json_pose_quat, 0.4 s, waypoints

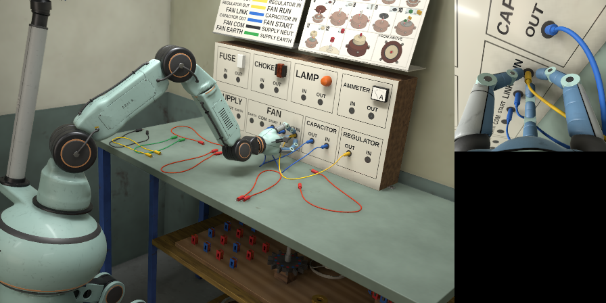R 695 -198 83, 100 -7 1, 2 11 -99, 23, tips 0 -20 146, 16 9 146, -16 9 146. Base. Camera -693 -1259 630, 67 66 -34, 72 -69 7
{"arm": {"position": [0.695, -0.198, 0.083], "rotation": [0.512, -0.449, 0.542, -0.492], "gripper": 0.023, "thumb": [0.000, -0.020, 0.146], "index": [0.016, 0.009, 0.146], "middle": [-0.016, 0.009, 0.146]}, "base": [0.000, 0.000, 0.000]}

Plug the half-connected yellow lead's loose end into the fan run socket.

{"arm": {"position": [0.653, -0.192, 0.100], "rotation": [0.447, -0.555, 0.488, -0.504], "gripper": 0.030, "thumb": [0.000, -0.021, 0.147], "index": [0.019, 0.010, 0.147], "middle": [-0.023, 0.012, 0.147]}}
